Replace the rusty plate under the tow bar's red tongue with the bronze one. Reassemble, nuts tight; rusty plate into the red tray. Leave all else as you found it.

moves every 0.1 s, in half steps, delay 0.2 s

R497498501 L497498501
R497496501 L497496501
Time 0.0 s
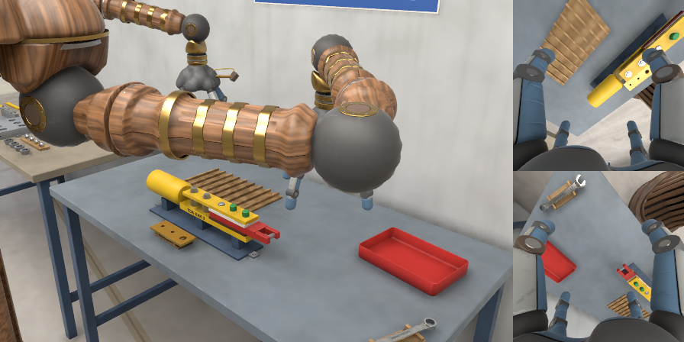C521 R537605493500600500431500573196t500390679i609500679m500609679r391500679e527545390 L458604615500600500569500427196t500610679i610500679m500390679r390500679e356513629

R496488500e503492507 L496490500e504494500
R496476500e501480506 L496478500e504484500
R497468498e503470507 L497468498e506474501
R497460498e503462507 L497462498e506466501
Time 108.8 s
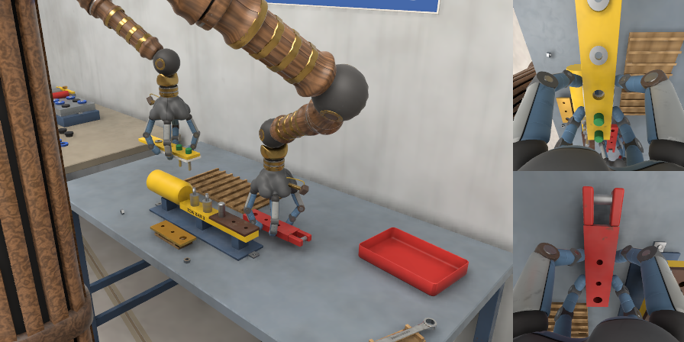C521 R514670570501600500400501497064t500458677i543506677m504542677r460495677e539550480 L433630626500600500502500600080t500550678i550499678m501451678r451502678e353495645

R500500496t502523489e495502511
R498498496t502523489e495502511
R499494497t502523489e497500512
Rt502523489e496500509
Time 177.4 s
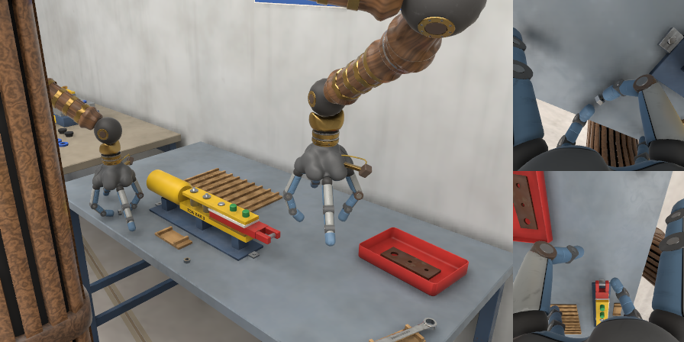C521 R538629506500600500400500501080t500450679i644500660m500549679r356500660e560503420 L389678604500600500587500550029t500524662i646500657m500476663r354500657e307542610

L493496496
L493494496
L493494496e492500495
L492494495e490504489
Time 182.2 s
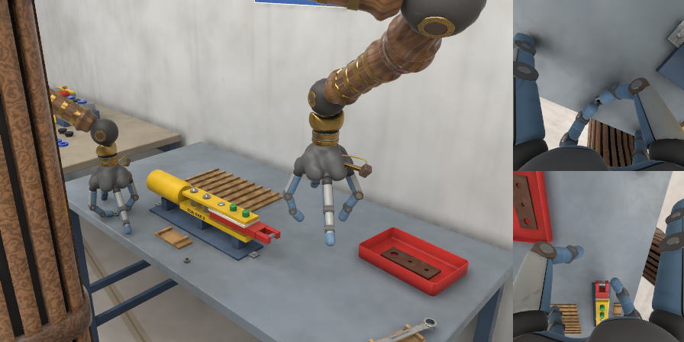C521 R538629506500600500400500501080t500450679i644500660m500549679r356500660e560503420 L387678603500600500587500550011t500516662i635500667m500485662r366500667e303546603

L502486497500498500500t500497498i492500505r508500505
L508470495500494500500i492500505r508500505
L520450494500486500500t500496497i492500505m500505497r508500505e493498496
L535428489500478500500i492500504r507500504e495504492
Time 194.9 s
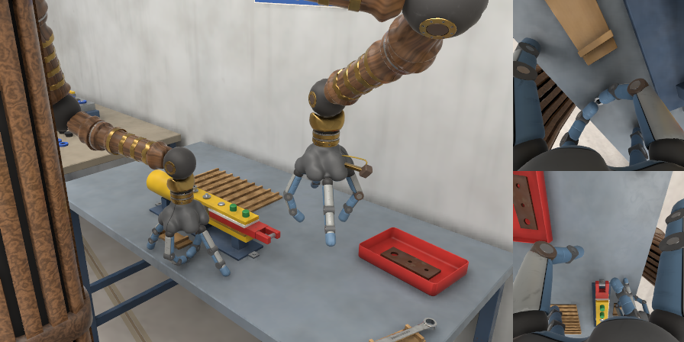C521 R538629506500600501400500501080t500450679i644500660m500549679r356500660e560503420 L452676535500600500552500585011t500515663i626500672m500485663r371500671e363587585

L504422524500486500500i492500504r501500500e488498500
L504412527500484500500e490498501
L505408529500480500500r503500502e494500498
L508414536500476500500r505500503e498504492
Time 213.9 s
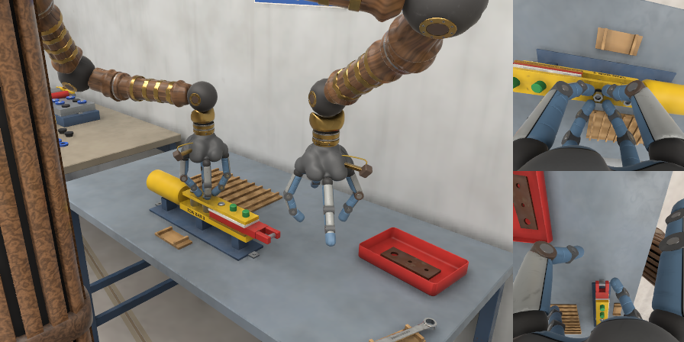C521 R538629506500600501400500501080t500450679i644500660m500549679r356500660e560503420 L464645576500600499406500465026t500522678i523500679m500477679r476500679e365571608

L496502500503394499500
L497500498503394499500
L497498498502394501500e501550403
L498500499502394501500
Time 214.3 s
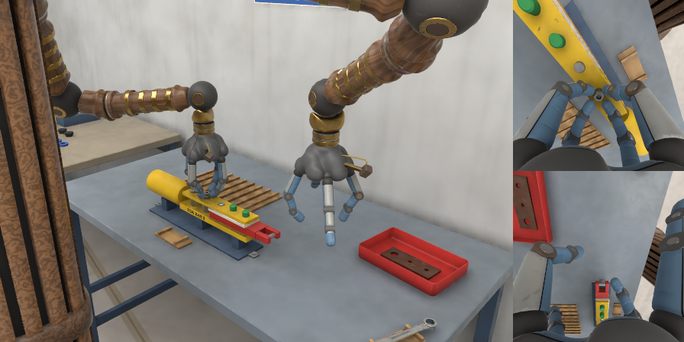C521 R538629506500600501400500501080t500450679i644500660m500549679r356500660e560503420 L464645577500600499453499412026t500522678i523500679m500477679r476500679e361582593

L498500499503394499500
L497500498503394499500
L496500500502394501500
L497500501502394501500
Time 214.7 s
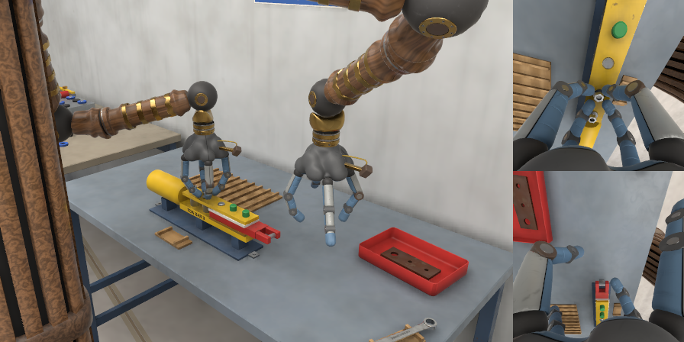C521 R538629506500600501400500501080t500450679i644500660m500549679r356500660e560503420 L464645576500600499543499410026t500522678i523500679m500477679r476500679e362594565

L498500499502394501500
L498500499502396501500
L496498500502402501500
L496498500503438499500
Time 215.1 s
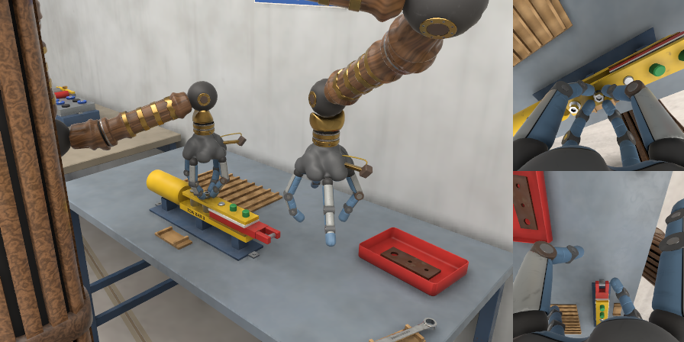C521 R538629506500600501400500501080t500450679i644500660m500549679r356500660e560503420 L464645576500600499592500461026t500522678i523500679m500477679r476500679e365597553

L497500498501480498500
L497500501500498500500
hold
hold
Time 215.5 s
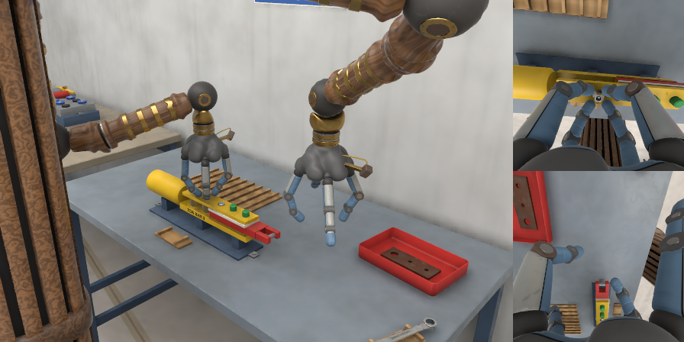C521 R538629506500600501400500501080t500450679i644500660m500549679r356500660e560503420 L464645576500600500600500508026t500522678i523500679m500477679r476500679e366597550

L496500500500502500500t500499500i498500500m500502500r502500500
L494498498500504500500t500496500i496500500m500505500r505500500
L494498498500506500500t500496501
L497500498500512500500t500496501i495500500m500505500r505500500
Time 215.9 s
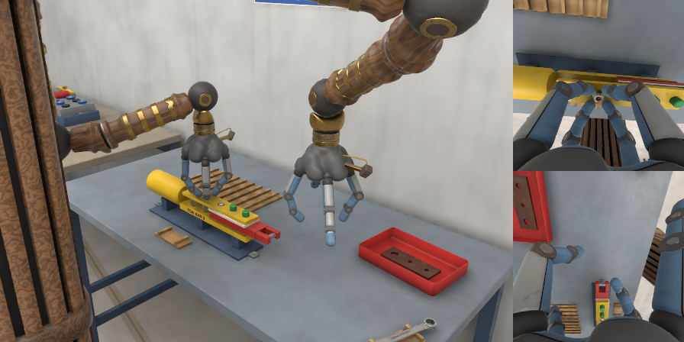C521 R538629506500600501400500501080t500450679i644500660m500549679r356500660e560503420 L464645576500600500600500507026t500522678i523500679m500477679r476500679e366597550

L498500499500546500500t500496500i495500500m500505500r505500500e502500504
L497500501498584499500t500501500i495500500m500505500r505500500
L496500500498602499500t500499499i499501499m500502499r501500499e491494532
L496500500501606498500t500495498i493501496m500507496r507499496
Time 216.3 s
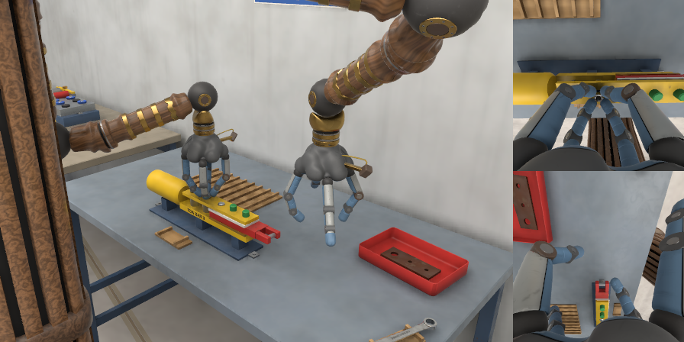C521 R538629506500600501400500501080t500450679i644500660m500549679r356500660e560503420 L464645576499600500599501489016t500518679i518499679m500482679r482500679e366597551

L497500501501606498500t500489495i487501492m500513492r513499492
L497498501498606499500t500487493i482501489m500518489r518499489
L497498501497608501500
L497498501498608499500i483502490r517499490
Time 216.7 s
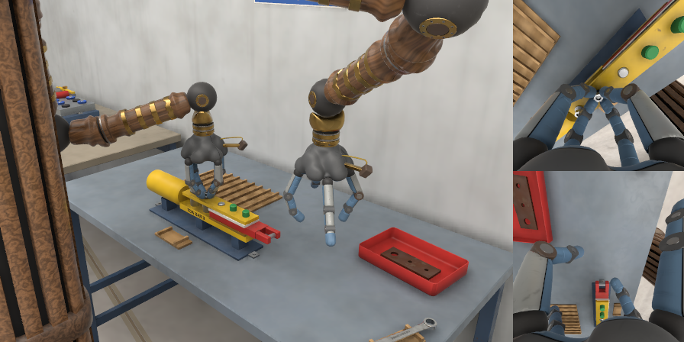C521 R538629506500600501400500501080t500450679i644500660m500549679r356500660e560503420 L464645576500600501553501415012t500516679i517499678m500484679r483501678e362593568

L497498501498606499500
L497498501498606499500
L497498501498606499500
L497498501498606499500
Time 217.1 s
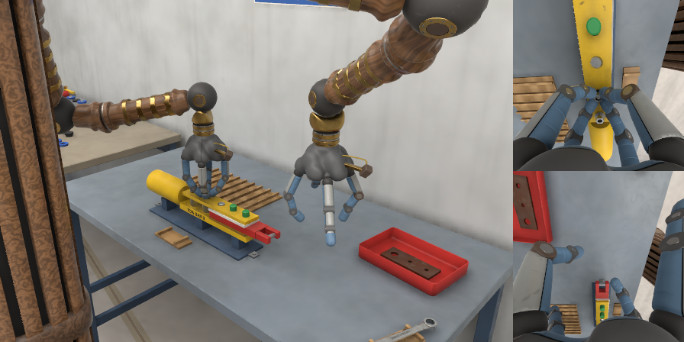C521 R538629506500600501400500501080t500450679i644500660m500549679r356500660e560503420 L464645576500600500483500401012t500516678i517498678m499485678r484501678e361587584

L497498501500606500500
L496498500500606500500
L496498500497606501500e534426584
L497496501497606501500
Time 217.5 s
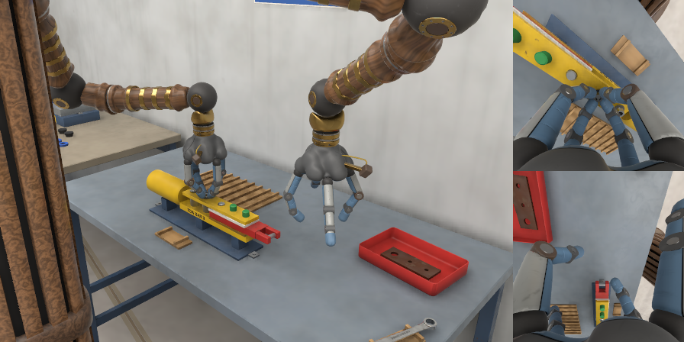C521 R538629506500600500400500501080t500450679i644500660m500549679r356500660e560503420 L464645576500600501411500454012t500516678i517498678m500485678r484501678e365570609

L497496501498608499500
L496498500498608499500
L496498500500606500500i484503491m501516490r517498490
L496496500499606502500
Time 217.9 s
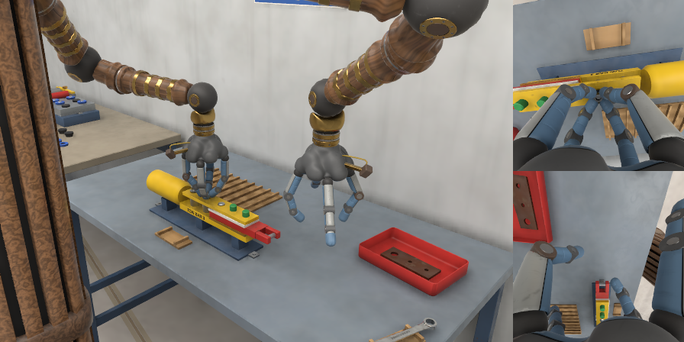C521 R538629506500600500400500501080t500450679i644500660m500549679r356500660e560503420 L464645576500600500403500525012t500516678i517498678m500485678r484501678e372557621

L496498500499606502500e557420541
L496498500500606500500
L496496500500606500500
L496496500497606501500
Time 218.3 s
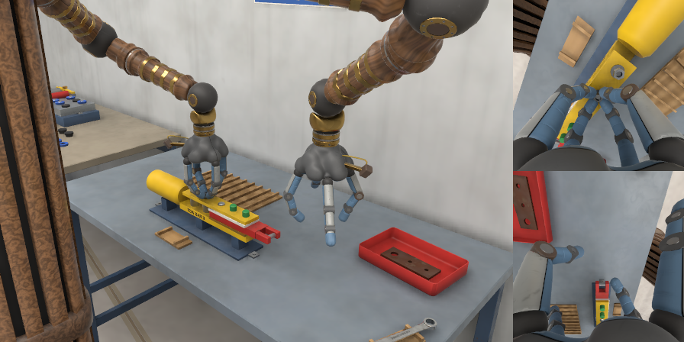C521 R538629506500600500400500501080t500450679i644500660m500549679r356500660e560503420 L464646576500600501462499592012t500516678i517498678m500485678r484501678e387536633

L494498501497608501500
L494498501500608500500
L494496501500606500500e564428503
L496498502500606500500t500488493m500516491
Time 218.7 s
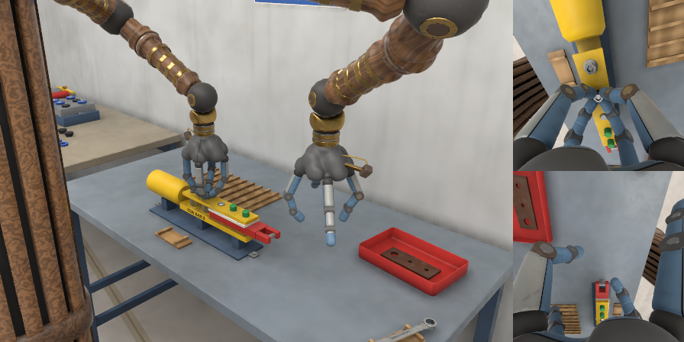C521 R538629506500600500400500501080t500450679i644500660m500549679r356500660e560503420 L464646576500600500533500594012t500516678i517498678m500485678r484501678e396525636

L497498501500606500500
L496496502500606500500
L496498502500606500500
L497498501500606500500
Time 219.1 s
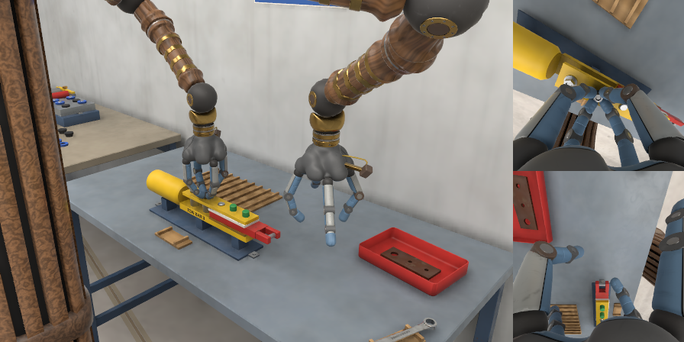C521 R538629506500600501400500501080t500450679i644500660m500549679r356500660e560503420 L464646576500600500592500540012t500516678i517498678m500484678r484501678e410510636

L497498501500608500500e572438470
L497498501500602500500
L496496502500566500500
hold
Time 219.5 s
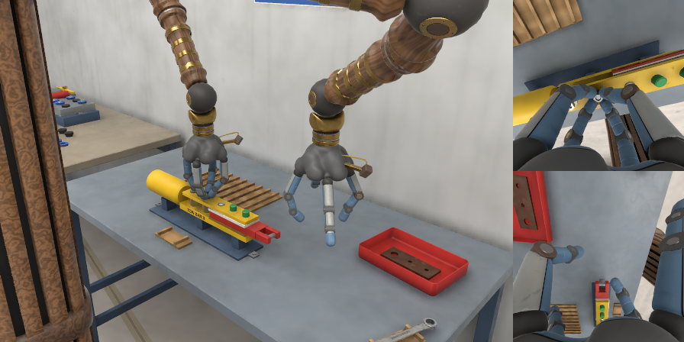C521 R538629506500600500400500501080t500450679i644500660m500549679r356500660e560503420 L464646576500600500587500451012t500515678i517498678m500484678r484501678e428493629

hold
hold
L497498501t500493496i491502495m500509495r510499495
L497498501500496500500t500499500i499500500m500501500r501500500
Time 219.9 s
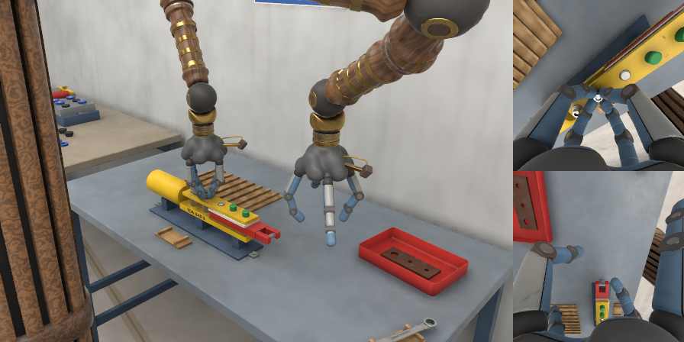C521 R538629506500600501400500501080t500450679i644500660m500549679r356500660e560503420 L464646576500600500576500435012t500516678i517499678m500484678r484501678e429492628

L497498501500492500500t500501500i501500500m500499500r499500500
L497498501500486500500t500501500i501500500m500499500r499500500
L497498501500450500500t500502499i502500499m500498499r498500499
L497500501500412500500t500502499i503500499m500498499r498500499
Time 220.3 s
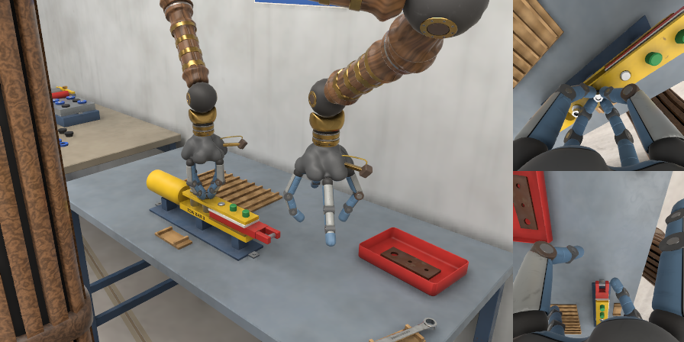C521 R538629506500600501400500501080t500450679i644500660m500549679r356500660e560503420 L464645576500600500578500438015t500517679i518498679m500483679r482501679e428492629

L496500500500396500500t500504499m500496499r496500499
L496500500500394500500t500503500r497500500
L496500500501394498500
L497500498501392498500t500501501i501501501m500498501e440564511
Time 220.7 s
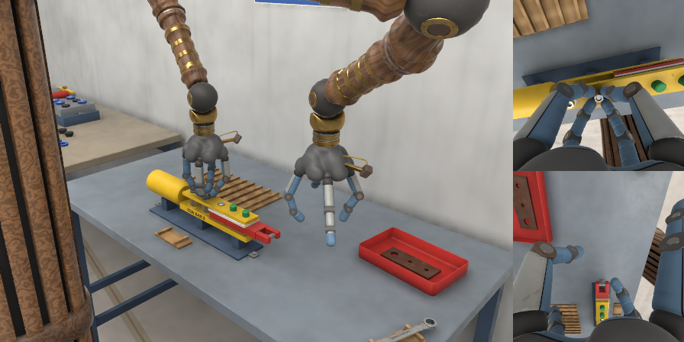C521 R538629506500600501400500501080t500450679i644500660m500549679r356500660e560503420 L464645576500600500599500488020t500520678i521498678m500480678r480501678e419501634

L497498498500392500500t500501501i502501501r499500501
L498498499500394500500
L497500501501394498500t500501500
L496502500500394500500
